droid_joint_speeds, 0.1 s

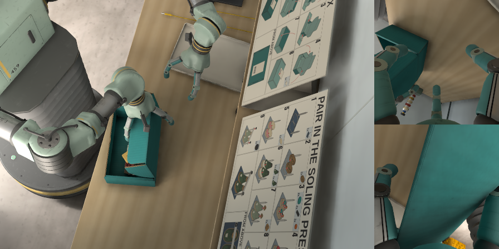R joints 101 2 -103 94 -117 88 46, 477 87 148, 18 5 -98, -91 -36 -19, 142, tips 0 -79 147, 73 43 145, -65 38 146. L joints 93 55 -97 91 -91 88 83, 510 262 153, -5 -43 -90, 22 88 -43, 111, tips 0 64 147, 54 -31 147, -55 -32 147. Torso joints 338. Base. Camera 842 -336 1593, -16 31 -94, 84 54 4

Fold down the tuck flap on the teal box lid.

[0.00, 0.09, 0.01, 0.07, 0.03, -0.02, -0.07, 0.10, 0.000, 0.036, 0.015, -0.038, -0.025, 0.010, 0.021, -0.013, 0.010, 0.00, 0.00, 0.00, 0.00, 0.00, 0.00, 0.00, 0.22, 0.000, 0.000, 0.000, 0.000, 0.000, 0.000, 0.000, 0.000, 0.000, 0.000, 0.000, 0.000, 0.00]
